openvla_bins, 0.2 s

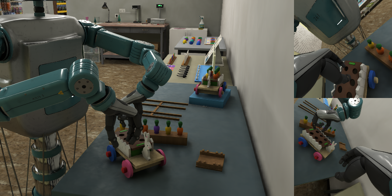R -64 115 786, 0 95 33, 81 -19 55, 30, tips 15 25 124, 24 69 125, 6 69 125. L -62 93 1047, 1 95 32, 99 4 -14, 17, tips 15 -24 124, 16 -68 126, 6 -43 75. Base. Camera 1403, 0 -95 -32

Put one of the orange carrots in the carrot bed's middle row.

128 128 128 128 128 128 79 128 128 128 128 128 128 128 128 128 140 118 159 128 113 124 27 128 126 128 128 130 127 128 128 127 128 128 128
